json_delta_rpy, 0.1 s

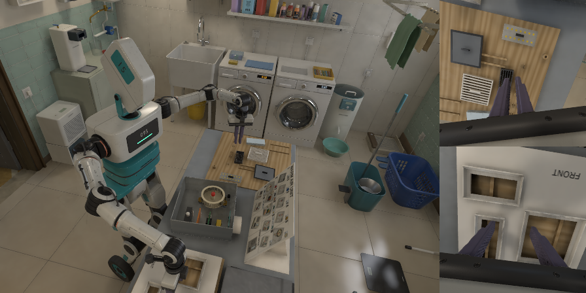R 613 -376 41, 0 -2 -100, -31 95 -2, 79. L 447 410 188, 0 0 -100, -79 -62 0, 13. Base. Camera 939 -738 1105, -37 70 -61, 86 51 7

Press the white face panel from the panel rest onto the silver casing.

{"right": {"position": {"x": 0.1, "y": 0.0, "z": 4.2}, "rotation": {"roll": 0.1, "pitch": 0.2, "yaw": -0.1}, "grip": 0.57}}
